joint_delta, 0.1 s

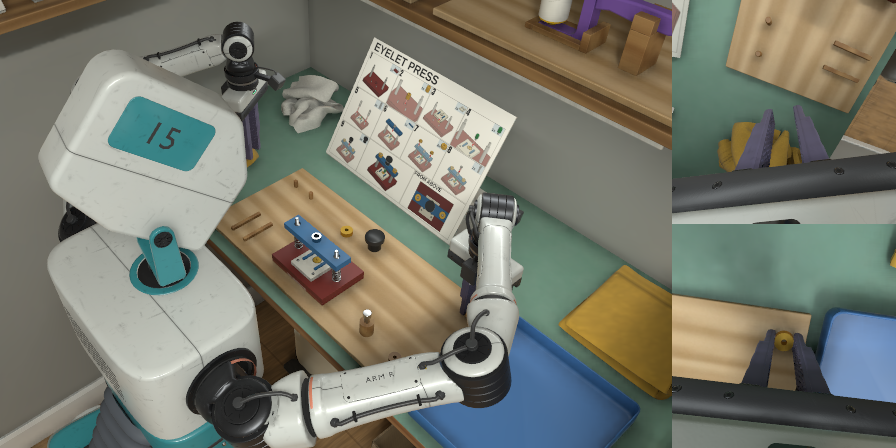R joints 108 38 -103 78 -76 91 -141, 542 -241 26, 0 0 -100, 0 -100 0, 25. L joints 120 58 -98 92 107 -107 -25, 453 343 126, 0 0 -100, -87 -50 0, 28. Torso joints 228. Base. Camera -177 -689 1031, 47 55 -69, 76 -65 -1

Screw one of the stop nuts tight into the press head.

R511496506499506514500475 L500501500501500500500500 B500500500
